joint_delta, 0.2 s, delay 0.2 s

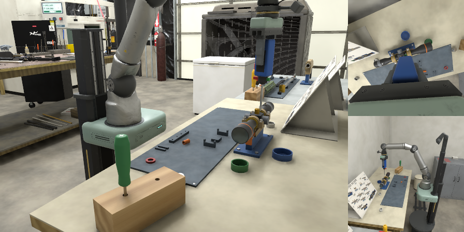R joints 14 26 23 71 -10 85 23, 593 12 287, 0 1 -100, -26 -97 -1, 42. Torso joints 470. Base. Camera 785 -859 378, -48 82 -30, 87 50 -2

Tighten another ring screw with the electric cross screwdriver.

R508509494513497477489460 B500500500
